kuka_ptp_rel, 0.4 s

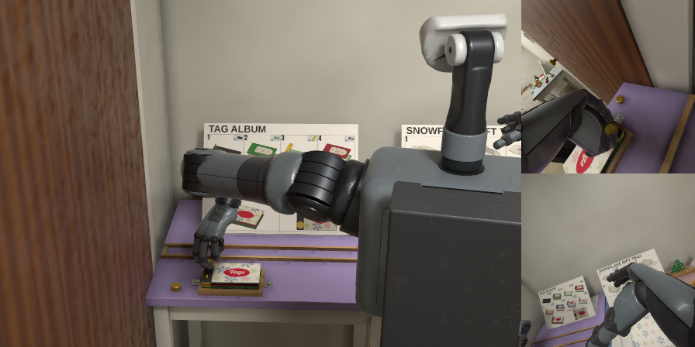R joints 17 45 7 127 -111 69 -113, 490 -92 1213, 12 86 -50, 99 -15 -1, 96, tips 17 -13 122, 29 106 123, 6 107 125, -18 107 121. L joints 42 71 -60 54 -104 102 -25, 440 545 853, 0 1 -100, 96 -26 0, 18, tips 17 -31 123, 25 -66 124, 6 -65 124, -13 -41 63. Torso joints 702. Base. Camera -1015 39 1787, 88 23 -42, 25 -97 -1

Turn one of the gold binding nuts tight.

R: PTP_REL {A1 0.03, A2 -0.01, A3 -0.04, A4 -0.10, A5 0.01, A6 -0.03, A7 -0.06}
L: PTP_REL {A1 -2.05, A2 12.35, A3 -5.06, A4 26.31, A5 -14.12, A6 -16.47, A7 -24.07}
L: GRIP(2.8)
L: SET_ring({ring_x 0.0, ring_y 0.0, ring_z -1.3})
